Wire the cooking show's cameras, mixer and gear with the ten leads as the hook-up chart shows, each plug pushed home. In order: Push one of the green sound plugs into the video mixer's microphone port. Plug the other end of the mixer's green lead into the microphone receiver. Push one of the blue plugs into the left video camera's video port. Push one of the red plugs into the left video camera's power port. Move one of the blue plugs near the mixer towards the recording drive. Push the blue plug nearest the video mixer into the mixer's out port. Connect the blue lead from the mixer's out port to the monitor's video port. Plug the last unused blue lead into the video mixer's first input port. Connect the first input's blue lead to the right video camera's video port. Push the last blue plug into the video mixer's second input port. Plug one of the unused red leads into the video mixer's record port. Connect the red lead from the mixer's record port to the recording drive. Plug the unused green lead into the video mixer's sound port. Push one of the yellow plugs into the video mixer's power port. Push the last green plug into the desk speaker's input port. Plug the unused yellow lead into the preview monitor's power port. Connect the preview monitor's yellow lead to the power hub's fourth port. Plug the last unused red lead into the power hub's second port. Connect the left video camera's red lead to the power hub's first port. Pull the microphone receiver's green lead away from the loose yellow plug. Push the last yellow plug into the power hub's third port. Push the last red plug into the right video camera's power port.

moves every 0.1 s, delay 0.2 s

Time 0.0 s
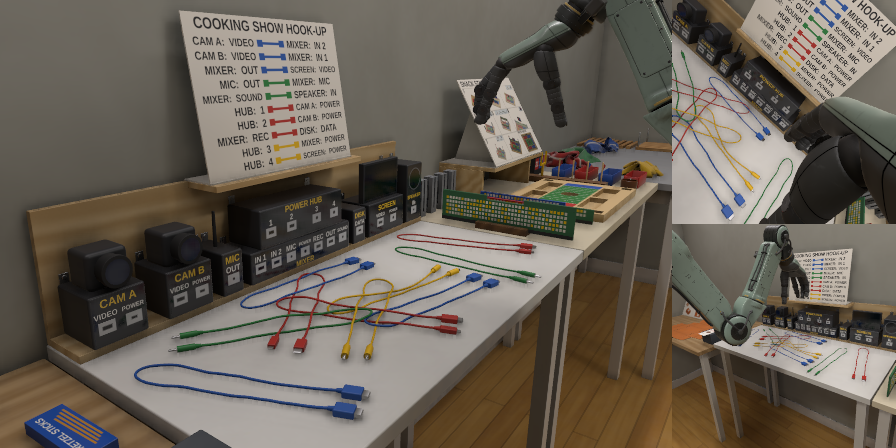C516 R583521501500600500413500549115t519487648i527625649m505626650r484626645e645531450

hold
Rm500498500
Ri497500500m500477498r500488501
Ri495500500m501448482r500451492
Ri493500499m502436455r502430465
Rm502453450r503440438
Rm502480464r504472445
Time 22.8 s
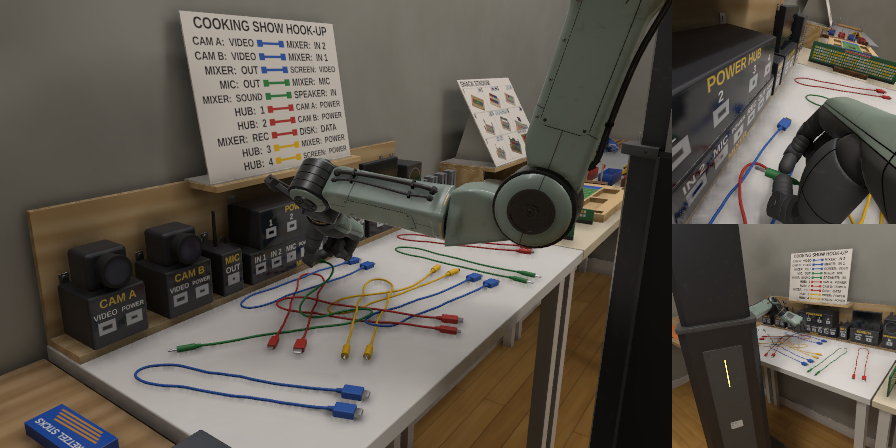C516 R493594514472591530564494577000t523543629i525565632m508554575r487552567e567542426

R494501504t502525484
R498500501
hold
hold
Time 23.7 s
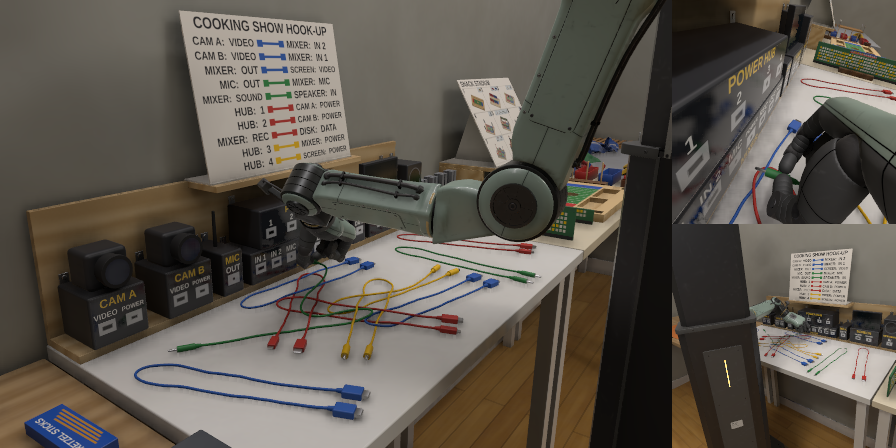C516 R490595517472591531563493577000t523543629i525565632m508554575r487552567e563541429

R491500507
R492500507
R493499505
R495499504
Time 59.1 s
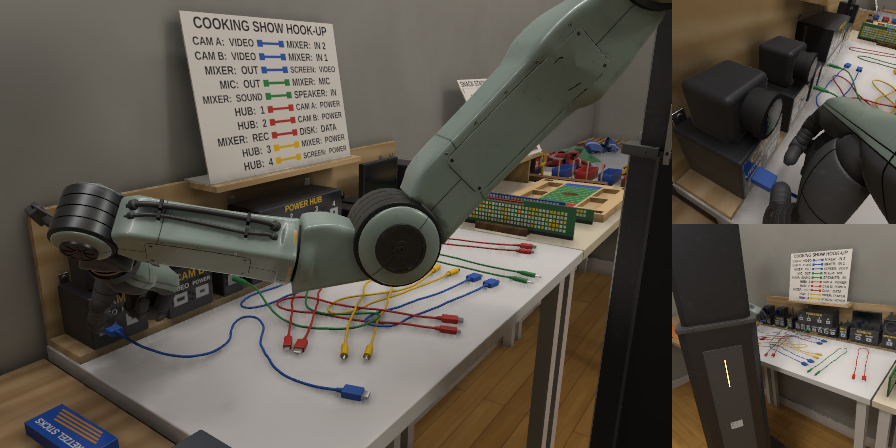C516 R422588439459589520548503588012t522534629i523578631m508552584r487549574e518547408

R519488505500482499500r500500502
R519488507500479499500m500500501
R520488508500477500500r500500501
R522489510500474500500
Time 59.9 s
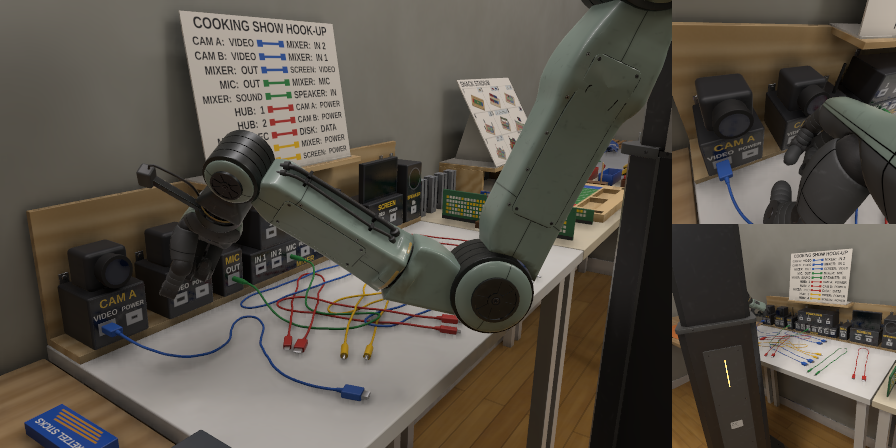C516 R441578442458590489481503598011t522535629i523578631m508552589r487548580e549566416

R526500510500468499500
R525500510500469499500
R524500509500470499500
R525501509500469499500
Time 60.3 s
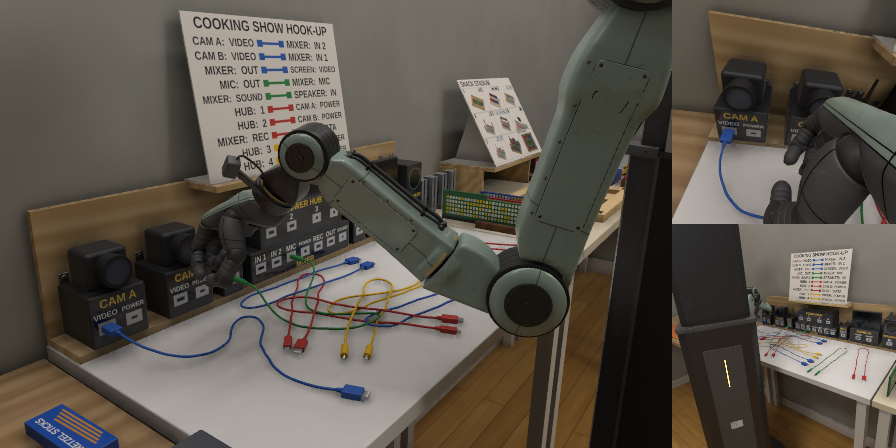C516 R454577446469590470437504577011t522535629i523578631m508552589r487548580e564570421

R526504510500467499500
R526510510500467499500
R526517510500467499500
R526524510501467498500
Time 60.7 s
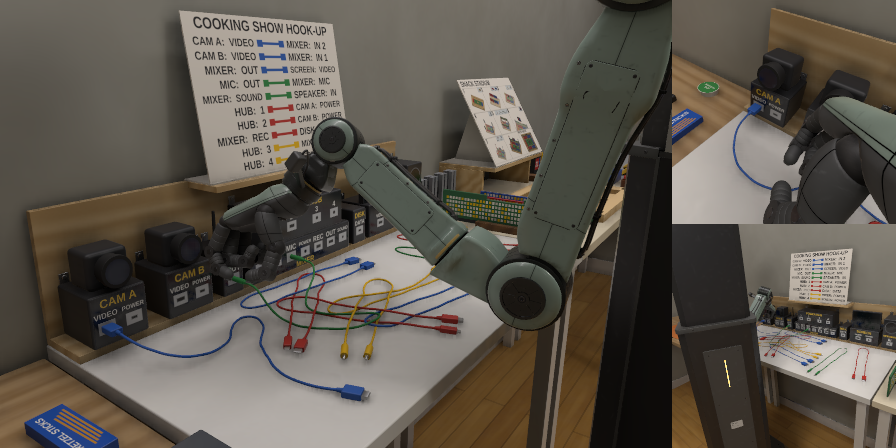C516 R466579449487591460408504538011t522535629i523578631m508552589r487548580e567571426

R525528509501468498500
R520529507500474499500
R514529505500482499500
R508523503500490499500
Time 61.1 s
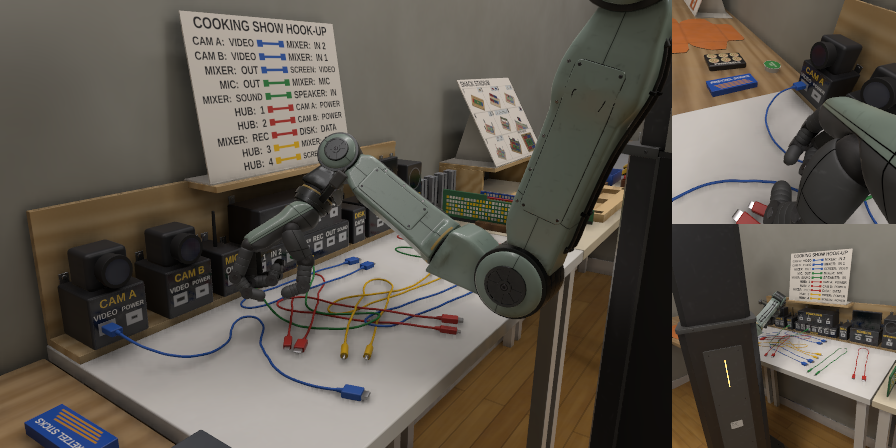C516 R478589453508591460401505491011t522535629i523578631m508552589r487548580e565570432

R503516501500496499500
R501509500
hold
hold
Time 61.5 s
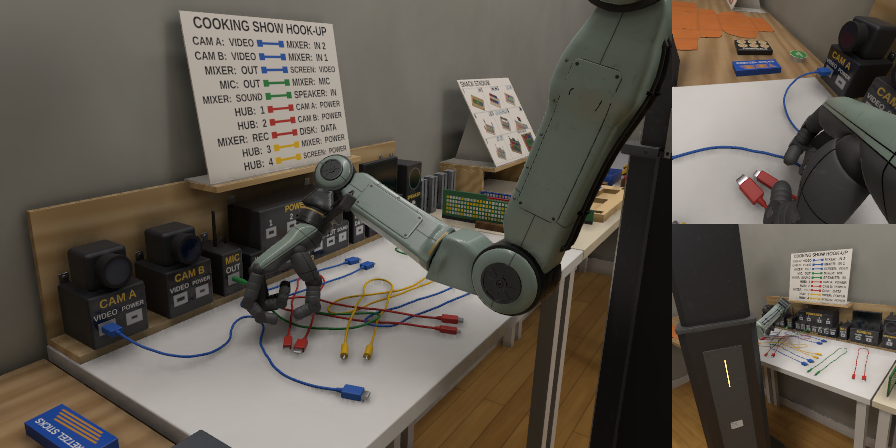C516 R482598454514591461403505477011t522535629i523578631m508552589r487548580e565569434

R500504497i500499500
R501508495t500501499i500498499
R501511495t501504498i501496498m500500498r500500498
R500513496t500500499i500499500m500501500r500501500
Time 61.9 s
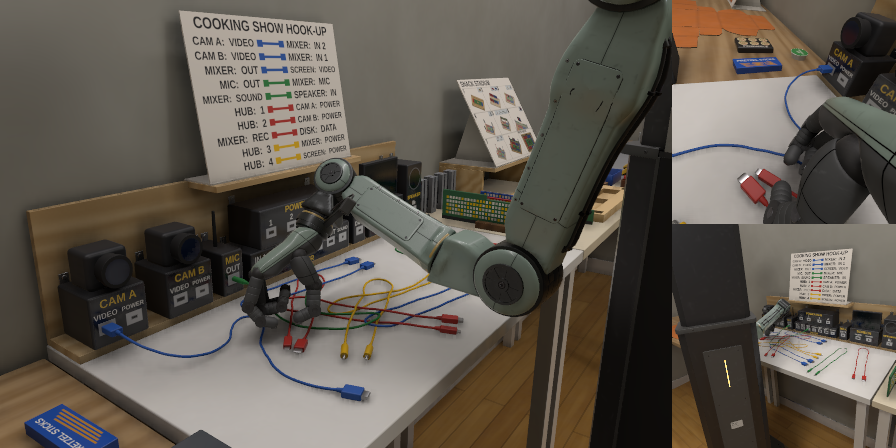C516 R482600453514591461403506477011t522535629i523578631m508552589r487548580e565569433

R495510497t500499501r500500501
R491505499m500500502r500500501
R493502500m500500501
R498502500
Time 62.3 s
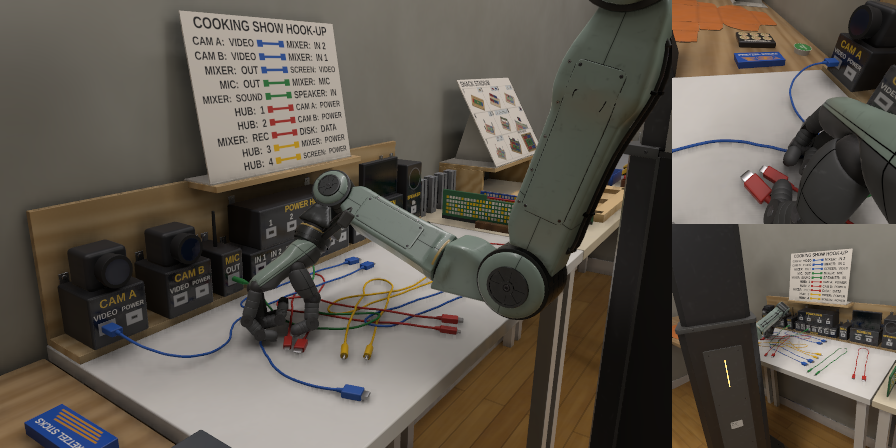C516 R480604452514591461403506477010t522536628i523577630m508553589r487548580e566570432

R501502500
R503502500
hold
hold
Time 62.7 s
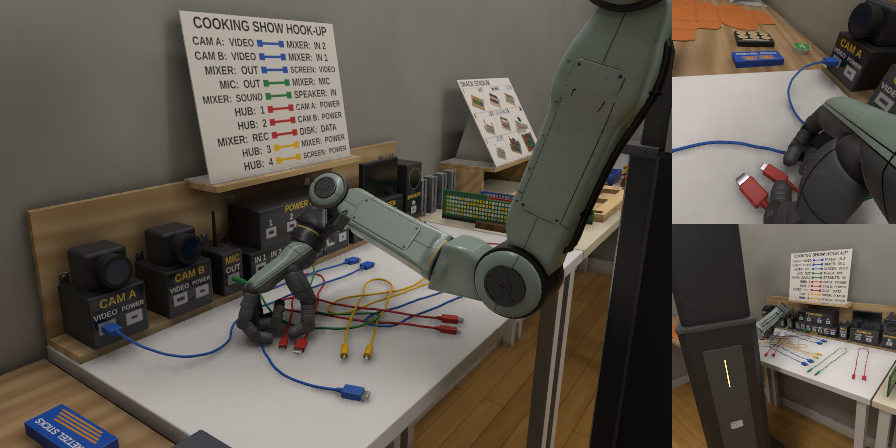C516 R479605452514591461403506478010t522535629i523577630m508552589r487548580e565569432

R501500500501500500500
hold
hold
hold
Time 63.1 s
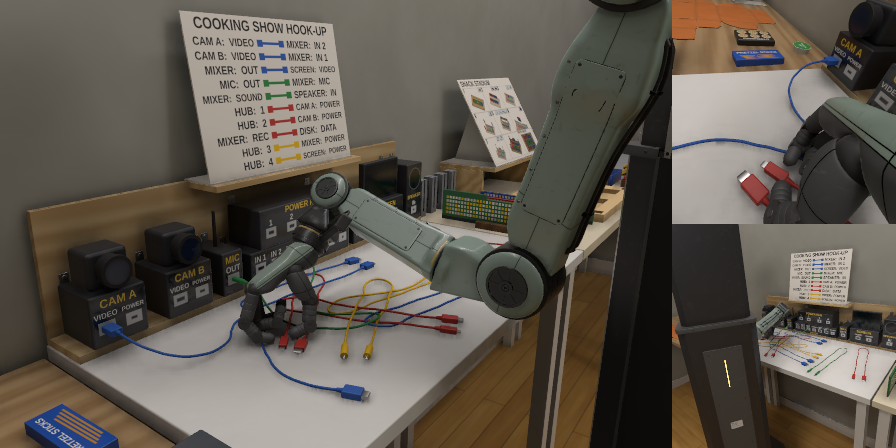C516 R480605452514592462403506478010t522535629i523577630m508552589r487548580e566570432

Rt500502500i500498500
Rt500505500i501495500
hold
Ri501495500
Ri500495500
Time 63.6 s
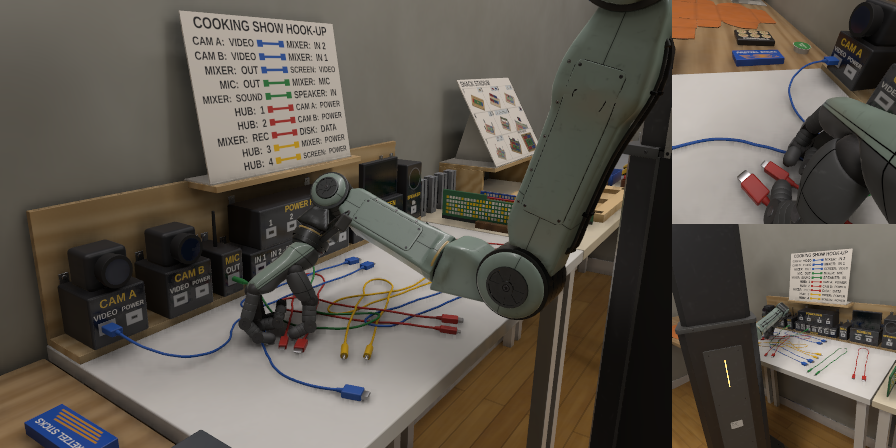C516 R480605452514592462403506478007t522537629i524575631m508552589r487548580e566570432

Rt500498500i500498500
Rt501507496i502491496m500500498r500500498
Rt502517491i504483490m500500496r500500496
Rt503524486i505478485
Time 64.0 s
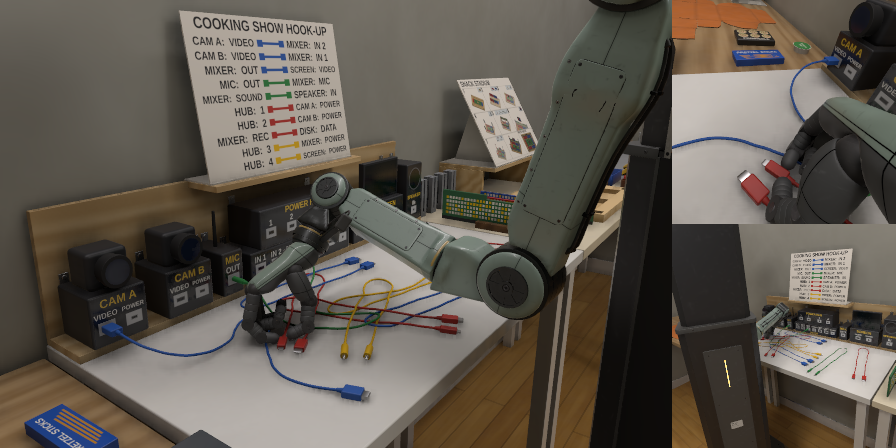C516 R480605452514592462403506478003t522539629i524570631m508552589r487548580e566570432

R500498500i505478486m500500496r500500496
R500495500t503523487m500500496r500500497
R500489500m500500496r500500497
R500485500t504523487m500500496r500501497
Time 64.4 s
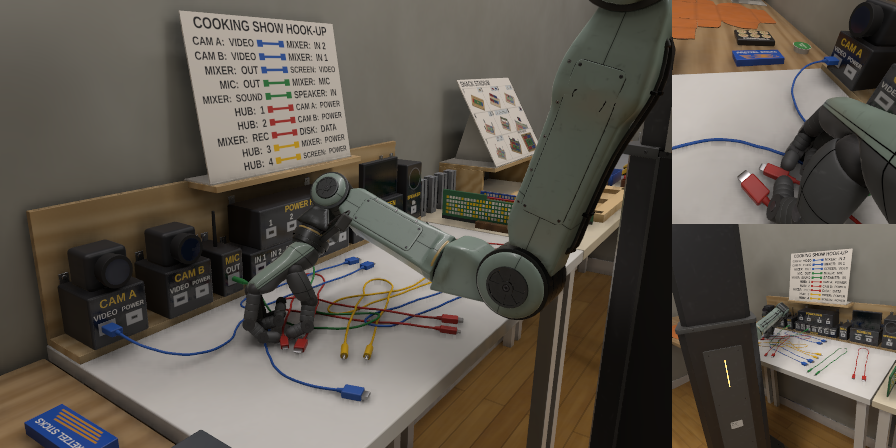C516 R480605452514591462403506478000t522541628i524568630m508552585r487548576e566570432

R499486500m500500496r500501497
R500489499
R500493500m500500497r500501497
hold
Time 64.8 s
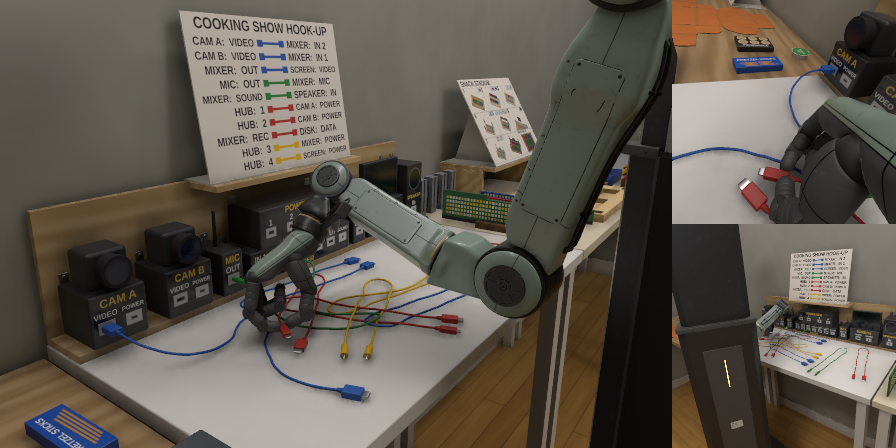C516 R480600452514592462403506478000t520542628i525568631m508553580r487549572e565569433

Rm500501498r500501498
Rr500501498
hold
R499497499500502500500
R498493499500506500500
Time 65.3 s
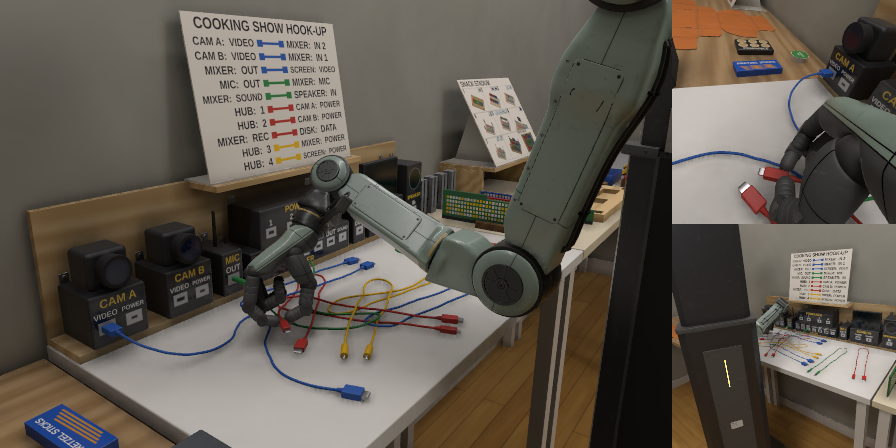C516 R480598452514592462403506478000t520542628i525568631m508553576r487551568e565569433

R496491498500512500500
R494489497500518500500
R492488496500523501500
R490487496500526501500
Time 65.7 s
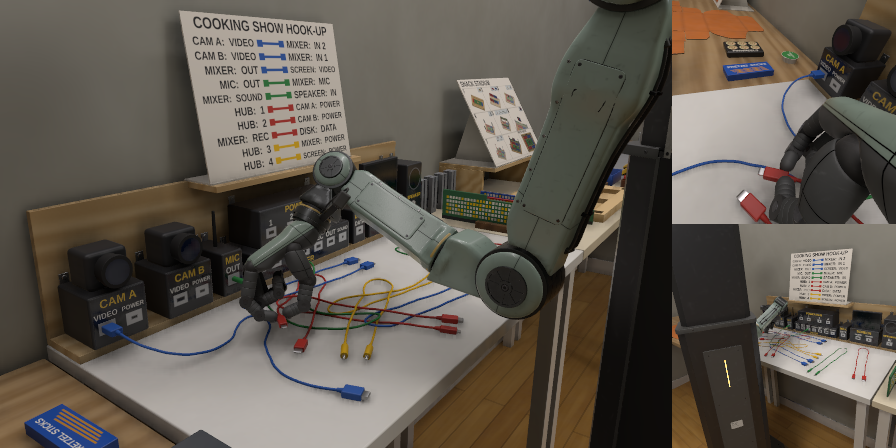C516 R479596452510591461401506488000t520542628i525568631m508554576r487551567e566570431

R488486495499527500500
R486485495499527500500
R486485495500526501500
R486486495500526501500
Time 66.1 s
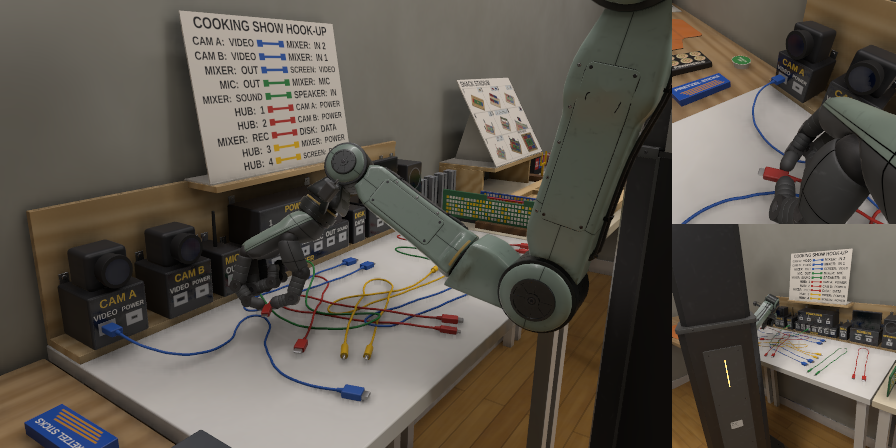C516 R474590450495591459404506526000t520542628i525568631m508554576r487551567e572572425

R486489494500527501500
R486494494500527500500
R485498494500526500500
R484500494500526500500
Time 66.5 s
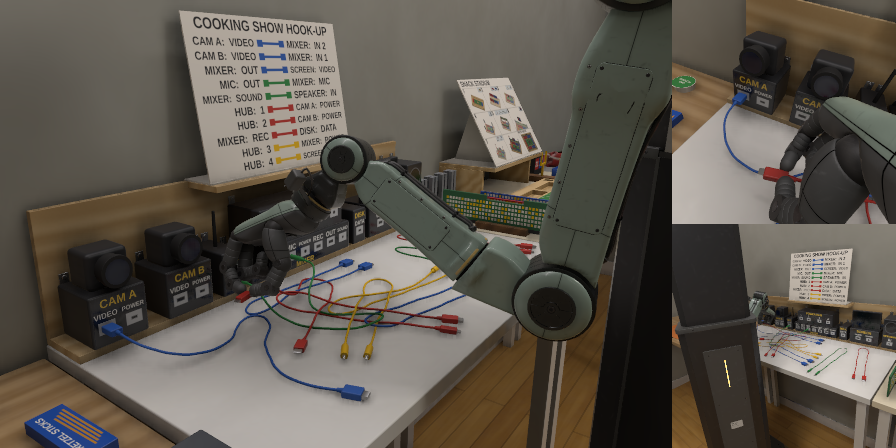C516 R466584448478591465422505562000t520542628i525568631m508554576r487551567e575572421

R485501494500527500500
R485500494500527501500
R485500494500526501500
R485500494500526500500
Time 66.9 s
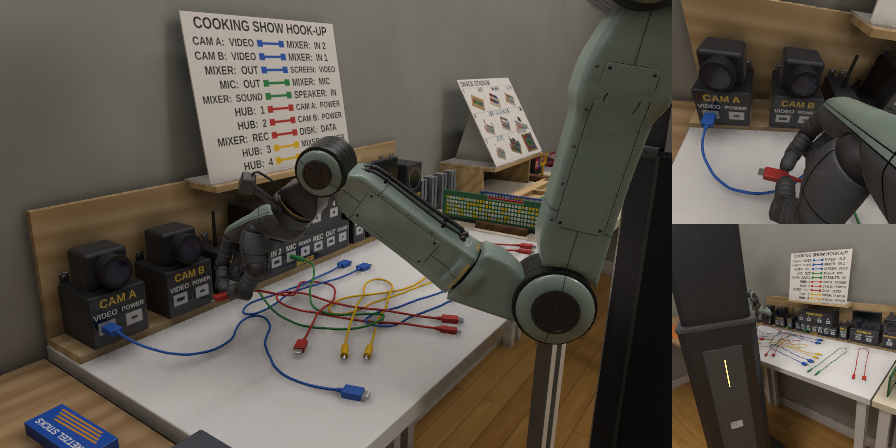C516 R459583446465591476454506589000t520542628i525568631m508554576r487551567e571572419

R484500494500527500500
R484501494500527500500
R484503494501527500500
R484505493501527500500
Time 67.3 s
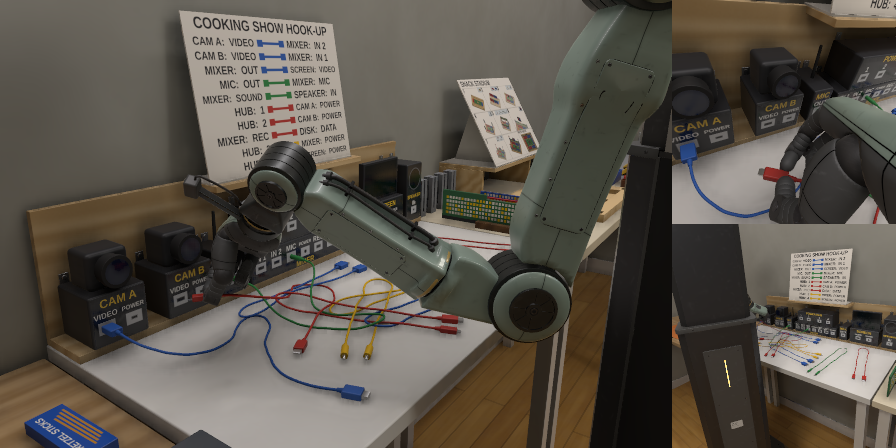C516 R452583444457590492493506600000t520542628i525568631m508554576r487551567e560569417

R484509493500526500500
R484514494500526500500
R485515495500525500500
R486514496500523500500
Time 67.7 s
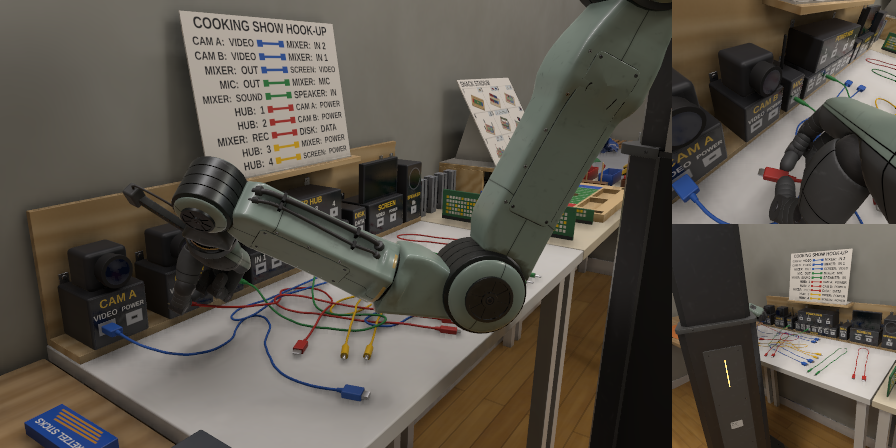C516 R445586442457590511534505594000t520542628i525568631m508554576r487551567e543564412

R485513498499519500500
R483512502499515500500
R484509506500510500500
R486505508
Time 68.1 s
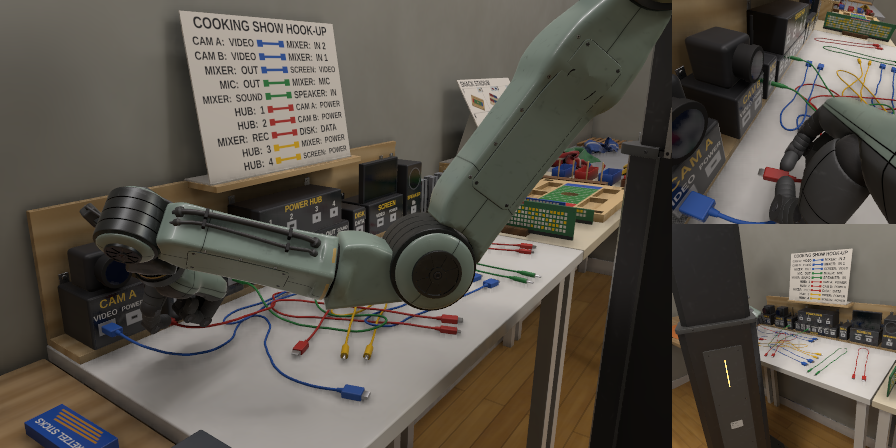C516 R438592441464590526565505576000t520542628i525568631m508554576r487551567e527554410

R490502507
R495500505499500500500
R498500502
hold
